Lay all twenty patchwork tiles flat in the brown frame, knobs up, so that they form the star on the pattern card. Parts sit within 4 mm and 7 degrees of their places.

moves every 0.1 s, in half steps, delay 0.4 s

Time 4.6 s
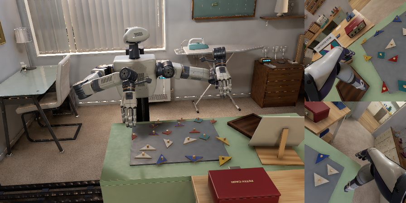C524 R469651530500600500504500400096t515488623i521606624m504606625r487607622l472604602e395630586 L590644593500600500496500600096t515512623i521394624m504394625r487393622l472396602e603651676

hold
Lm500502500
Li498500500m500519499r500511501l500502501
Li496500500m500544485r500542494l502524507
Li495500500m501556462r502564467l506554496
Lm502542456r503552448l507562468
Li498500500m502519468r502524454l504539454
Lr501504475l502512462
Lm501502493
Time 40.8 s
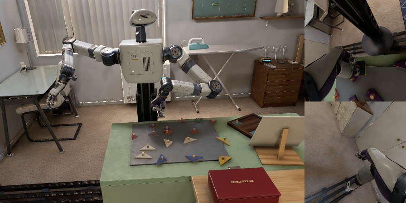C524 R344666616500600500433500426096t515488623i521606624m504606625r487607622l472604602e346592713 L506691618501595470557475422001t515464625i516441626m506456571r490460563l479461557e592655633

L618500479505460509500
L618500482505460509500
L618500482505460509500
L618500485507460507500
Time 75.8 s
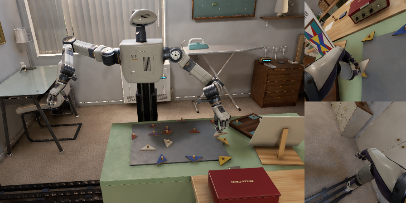C524 R344666616500600500433500426096t515488623i521606624m504606625r487607622l472604602e346592713 L591688558500600501448499586002t515467625i516443626m506456571r491459563l479461557e600658657

L617500530500488497500
L617500530500490497500
L615500532500492500500
L615500532500492500500
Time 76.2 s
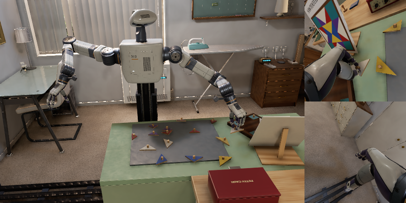C524 R344666616500600500433500426096t515488623i521606624m504606625r487607622l472604602e346592713 L615688565499600501440498580002t515467625i516443626m506456571r491459563l479461557e605652666

L614502530
L605508527500496497500
L587516522500496497500
L562526516
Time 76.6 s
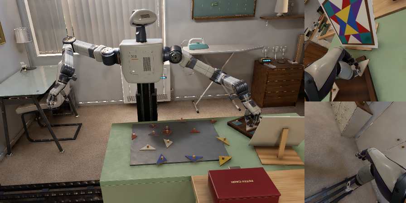C524 R344666616500600500433500426096t515488623i521606624m504606625r487607622l472604602e346592713 L635688570499600501436498577002t515467625i516443626m506456571r491459563l479461557e607649670

L529536508500498500500
L507534502
hold
L499504499
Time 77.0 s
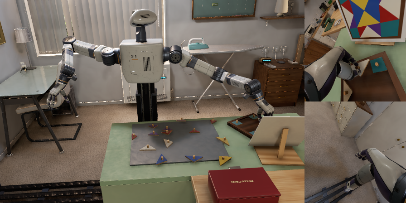C524 R344666616500600500433500426096t515488623i521606624m504606625r487607622l472604602e346592713 L656691576500600502434499575002t515467625i516443626m506456571r491459563l479461557e608646670

hold
hold
L499504499501504501500
L499508499504508504500
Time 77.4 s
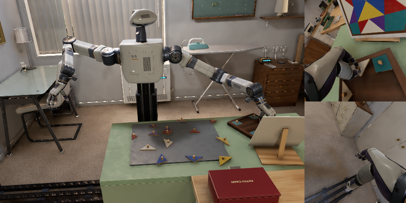C524 R344666616500600500433500426096t515488623i521606624m504606625r487607622l472604602e345592713 L657695576500600502433499575002t515467625i516443626m506456571r491459563l479461557e607648669

L499512499
L500512500
L502512496
L504506493
L503504494e503494494
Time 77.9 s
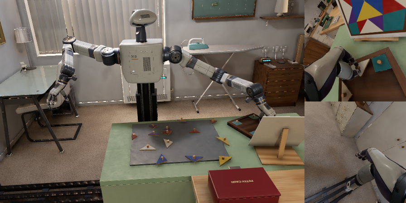C524 R344666616500600500433500426096t515488623i521606624m504606625r487607622l472604602e345592713 L657696576498600503435497576002t515467625i516443626m506456571r491459563l479461557e608648668

L501504499
hold
hold
hold
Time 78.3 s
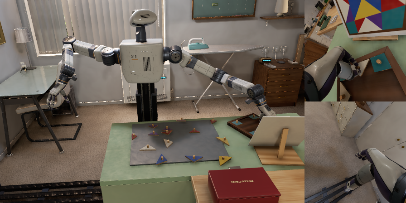C524 R344666616500600500433500426096t515488623i521606624m504606625r487607622l472604602e345592713 L657698575498600503436496577002t515467625i516443626m506456571r491459563l479461557e608648667

Lt500497499i500502499m500500499r500500499l500500499
Lt500499500i500501500m500500499
Lt500501500i500499500m500500501r500500501l500500501
Lt500504500i500497500m500500501r500500501l500500501
Lt500505500i500496500
hold
Lt500499500i499496500m500500501r500500501l500500501
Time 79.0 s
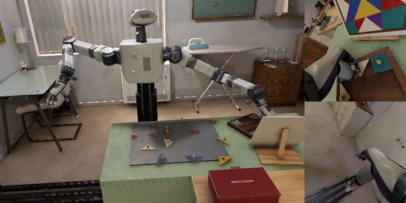C524 R344666616500600500433500426096t515488623i521606624m504606625r487607622l472604602e345592713 L657698575498600503436496577003t515467625i516443626m506456570r491460563l479461557e608647667

Lt500498500m500500502
L500496500r500500502
L500480500m500500502l500500501
L493462498
L463460493500502500500
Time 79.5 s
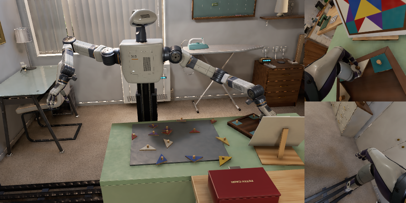C524 R344666616500600500433500426096t515488623i521606624m504606625r487607622l472604602e345592713 L657699575498600503436496577009t515471625i516438626m506456572r491460564l479461558e608647667

L428470488500504500500t500503500i500497500
L403484484500506500500
L389492481500508500500
L383498481501510501500
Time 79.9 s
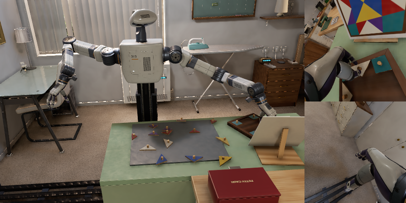C524 R344666616500600500433500426096t515488623i521606624m504606625r487607622l472604602e345592713 L655693574498600503436496577008t515470625i515437626m507456574r491460566l478461559e609646668

L383498481501512501500
L383500481499514501500e493512496
L385500480499516501500
L382500480499518501500
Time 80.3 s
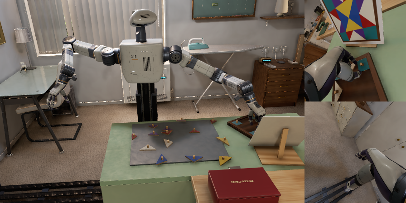C524 R344666616500600500433500426096t515488623i521606624m504606625r487607622l472604602e345592713 L633690571499600503440497580012t515472625i515434626m507456574r491460566l478461559e607649671

L382500480499518501500
L382502480499520501500
L382500480499522501500
L382500480500522500500
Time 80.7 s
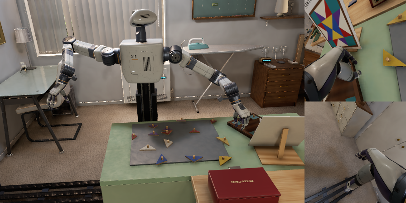C524 R344666616500600500433500426096t515488623i521606624m504606625r487607622l472604602e345592713 L613690567499600503448497585012t515473625i515434626m507456574r491460566l478461559e606651670

L383500481500522500500
L385500480499524501500
L383500481499524501500
L383500481499524501500
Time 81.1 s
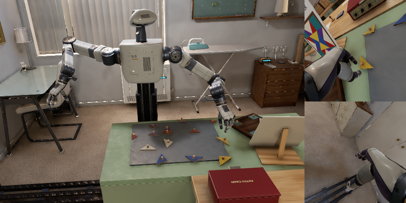C524 R344666616500600500433500426096t515488623i521606624m504606625r487607622l472604602e345592713 L586690563499600502462498593012t515473625i515434626m507456574r491460566l478461559e602656663

L382500480500524500500
L382500480500524500500
L382500480499524501500
L384500483499522501500
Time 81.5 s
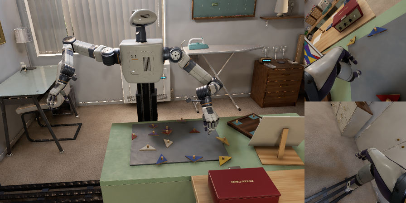C524 R344666616500600500433500426096t515488623i521606624m504606625r487607622l472604602e345592713 L566690559500600502475498597012t515473625i515434626m507456574r491460566l478461559e597661656

L382500482499522501500
L383500481500520500500
L382500480500520500500
L383500478500518500500
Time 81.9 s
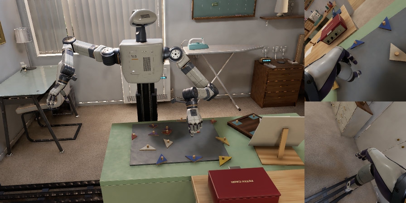C524 R344666616500600500433500426096t515488623i521606624m504606625r487607622l472604602e345592713 L539690555500600501494499600012t515473625i515434626m507456574r491460566l478461559e585669642

L385502480497516500500
L383502481499516501500
L389504484499514501500
L403506484500510500500
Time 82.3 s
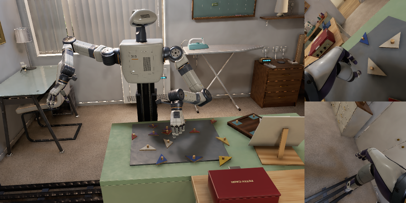C524 R344666616500600500433500426096t515488623i521606624m504606625r487607622l472604602e345592713 L516690551500600501507499600012t515473625i515434626m507456574r491460566l478461559e571672631

L417512488500508500500e446498472
L438516490499506501500
L458520493499504501500
L479514498
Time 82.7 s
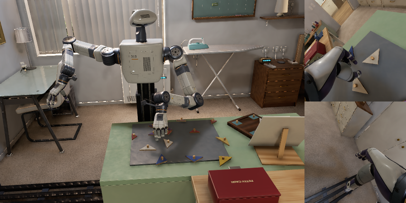C524 R344666616500600500433500426096t515488623i521606624m504606625r487607622l472604602e345592713 L495691547500600501516499599012t515473625i515434626m507456574r491460566l478461559e559674624

hold
L500502500
hold
hold
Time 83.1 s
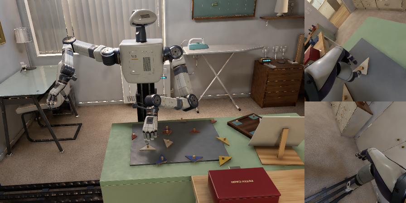C524 R344666616500600500433500426096t515488623i521606624m504606625r487607622l472604602e345592713 L484694545500600500520500598012t515473625i515434626m507456574r491460566l478461559e549674620

L500510500
L500520500t500498500i500502500
L500526500
L501522499t500493500i500506500
L500516500i500506500
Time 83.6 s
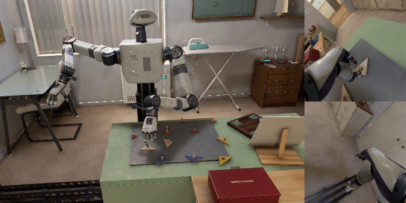C524 R344666616500600500433500426096t515488623i521606624m504606625r487607622l472604602e345592713 L484695545500600500520500598012t515473625i515434626m507456574r491460566l478461559e549674620

L500510500t500494500i501506500
Lt500494500i501506500
L500504500t500497500
Lt500497498i500504498m500500499r499500499
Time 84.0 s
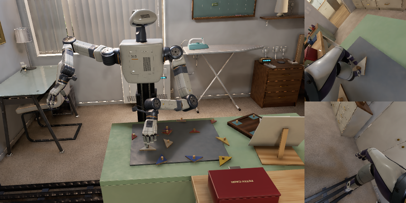C524 R344666616500600500433500426096t515488623i521606624m504606625r487607622l472604602e345592713 L484700545500600500520500598005t515467625i515439626m507456574r491460566l478461559e549675621

Lt500497498m500500498r499500498l500500498
Lm500500497
Lr500500498
hold
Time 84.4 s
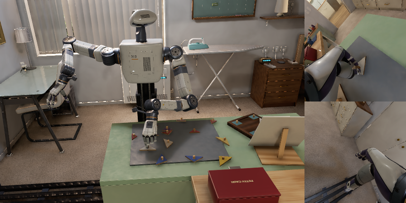C524 R344666616500600500433500426096t515488623i521606624m504606625r487607622l472604602e345592713 L484700545500600500520500598001t515465625i516442626m507456574r490460566l478461559e549675622

L500488500
L500470500
L514452498499502499500
L538446500
L572452501500506500500
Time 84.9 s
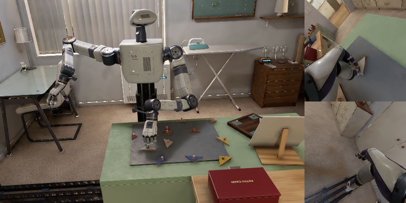C524 R344666616500600500433500426096t515488623i521606624m504606625r487607622l472604602e345592713 L484700545500600500520500598001t515465624i516442625m507456572r490460563l478461557e549675622

L599466503500510500500
L614482505500512500500
L616492506500516500500
L619498509501520501500
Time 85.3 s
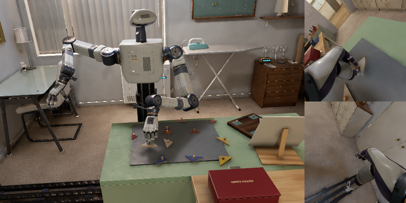C524 R344666616500600500433500426096t515488623i521606624m504606625r487607622l472604602e345592713 L487693545501600500521500598001t515465624i516442625m507456571r490460563l478461557e551673620

L616500512500522500500
L616500515501524499500
L616500515501526499500
L618500518500528500500
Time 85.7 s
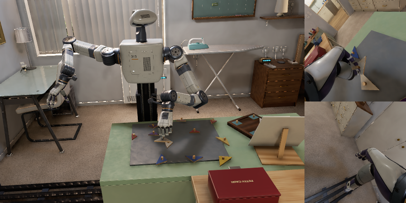C524 R344666616500600500433500426096t515488623i521606624m504606625r487607622l472604602e346592713 L511688546500600499531501595001t515465624i516442625m507456571r490460563l478461557e573669628

L615500520500530500500
L615500523500530500500
L614500525501532501500
L614500527503532500500
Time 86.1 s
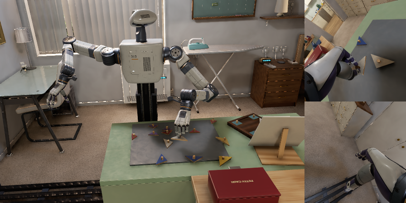C524 R344666616500600500433500426096t515488623i521606624m504606625r487607622l472604602e346592713 L534688549501600500547500588001t515465624i516442625m507456571r490460563l478461557e591660638

L612500529501532499500
L609500531500532500500
L612502534500532500500
L611500536501530499500
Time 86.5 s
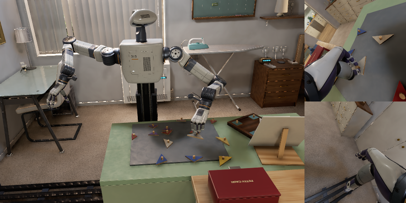C524 R344666616500600500433500426096t515488623i521606624m504606625r487607622l472604602e346592713 L557688554500600500565500576001t515465624i516442625m507456571r490460563l478461557e603650648

L611500539501530499500
L609500540501528499500
L608502544501526499500
L609500546501524499500t501497500i500503500m500500499r500499499l501499499
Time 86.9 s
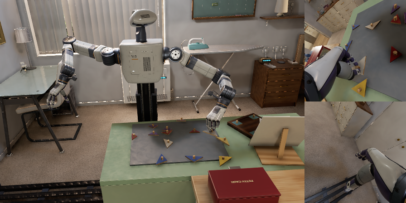C524 R344666616500600500433500426096t515488623i521606624m504606625r487607622l472604602e346592713 L580688561501600499580500561001t515465624i516442625m507456571r490460563l478461557e609642654

L608500547501522499500
L605502550501518499500
L602504550501514499500
L593510547501510499500
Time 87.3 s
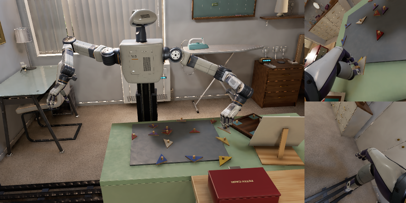C524 R344666616500600500433500426096t515488623i521606624m504606625r487607622l472604602e346592713 L599688568501600499588499547001t515465624i516442625m507456571r490460563l478461557e611639656

L575516539501508499500
L552528528
L524536513
L506534503
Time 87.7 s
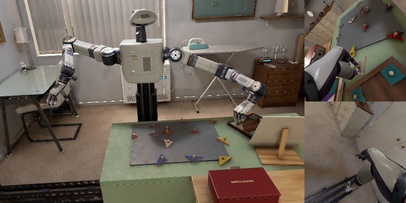C524 R344666616500600500433500426096t515488623i521606624m504606625r487607622l472604602e346592713 L621688578501600499594499535002t515465625i516442626m507456571r490459562l479460556e612635656

hold
hold
hold
hold
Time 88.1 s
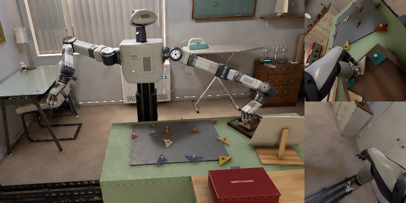C524 R344666616500600500433500426096t515488623i521606624m504606625r487607622l472604602e345592713 L632694584501600500595499531002t515465625i516442626m507456571r490459562l479460556e611636653

L500504500499502501500
L501508499500504503500
L499512499500504503500
L499512499
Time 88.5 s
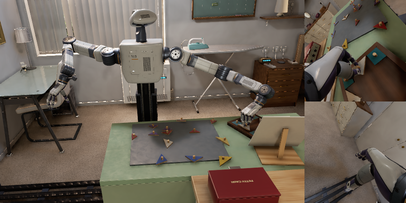C524 R344666616500600500433500426096t515488623i521606624m504606625r487607622l472604602e345592713 L632695584502600500595499531002t515465625i516442626m507456571r490459562l479460556e611637653

L496510498
L494506497
L494504497
L496504498
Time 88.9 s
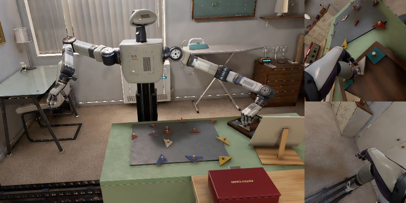C524 R344666616500600500433500426096t515488623i521606624m504606625r487607622l472604602e345592713 L632696584500600500595500530002t515465625i516442626m507456571r490459562l479460556e610638651

hold
L500502500
hold
hold
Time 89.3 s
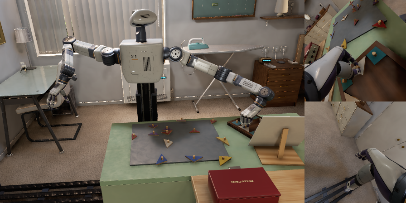C524 R344666616500600500433500426096t515488623i521606624m504606625r487607622l472604602e345592713 L631698583500600500596500529002t515465625i516442626m507456571r490459562l479460556e610638651

hold
Lt500498499i500501499
Lt499500500i500499500
Lt500502500i500498500
Lt500504500i499496500
Lt500505500i499495500m500500501r500500501l500500501
Lt500503500m500500502r500500502l500500502
Lt500501500i500498500
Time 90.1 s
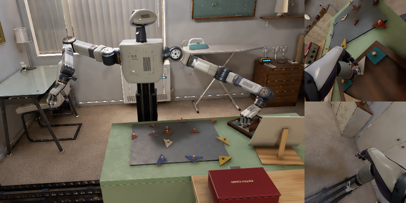C524 R344666616500600500433500426096t515488623i521606624m504606625r487607622l472604602e345592713 L631698583500600500596500529003t515467625i516441626m507456571r490459562l479460556e609639651

Lt500499500m500500502r500500502
L500488500l500501501
L500470500r500501501
L486460491500492500500m500501501r500501501
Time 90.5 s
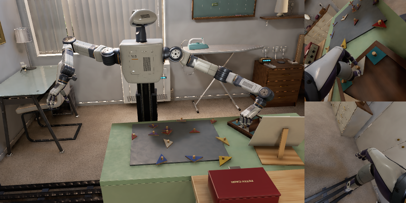C524 R344666616500600500433500426096t515488623i521606624m504606625r487607622l472604602e345592713 L631698583500600500596500529009t515470625i515437626m507456572r490459564l479460558e609639651

L457466475500478500500e513484534
L428478461500468500500t500503500i500497500e513488540
L408486452500464500500
L397494449499462501500
L394498449499460501500
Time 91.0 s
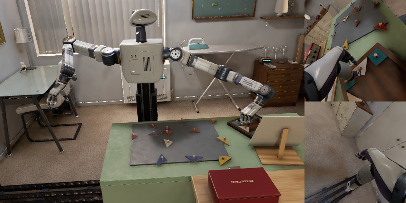C524 R344666616500600500433500426096t515488623i521606624m504606625r487607622l472604602e345592713 L630694582500600499595500531008t515470625i515437626m507456574r490460565l478461559e611637653

L394500454499460501500
L392500456499460501500
L389500459499460501500
L389500461499460501500
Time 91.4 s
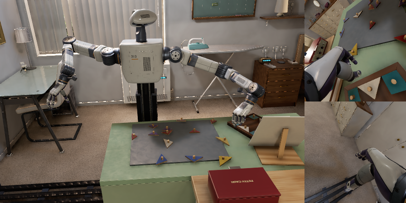C524 R344666616500600500433500426096t515488623i521606624m504606625r487607622l472604602e345592713 L611690573501600500583499555012t515472625i515434626m507457574r490460566l478461559e612636661

L389500467499460501500
L389502470499460501500
L388500474499460501500
L385500477499460501500
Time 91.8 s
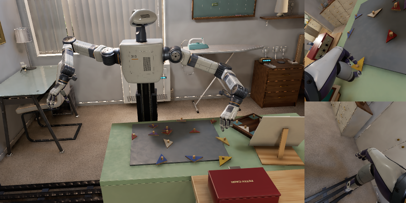C524 R344666616500600500433500426096t515488623i521606624m504606625r487607622l472604602e345592713 L589690564501600501565499576012t515473625i515434626m507457574r490460566l478461559e611638661

L386500481500460500500
L387500485500460500500
L384500488500458500500
L387500491500460500500
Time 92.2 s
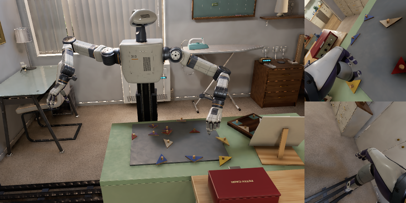C524 R344666616500600500433500426096t515488623i521606624m504606625r487607622l472604602e345592713 L567691558500600500542500591012t515473625i515434626m507457574r490460566l478461559e607646655

L384500494500460500500
L388502498499460499500
L397506501499462499500
L409510503500462500500
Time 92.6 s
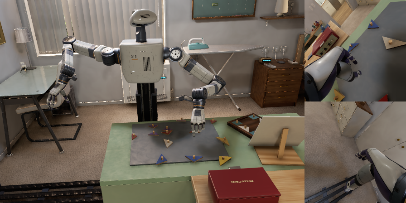C524 R344666616500600500433500426096t515488623i521606624m504606625r487607622l472604602e345592713 L547691556500600500519500598012t515473625i515434626m507457574r490460566l478461559e597657647

L431516502500462500500
L449520504500462500500
L470516503500470500500
L486508502
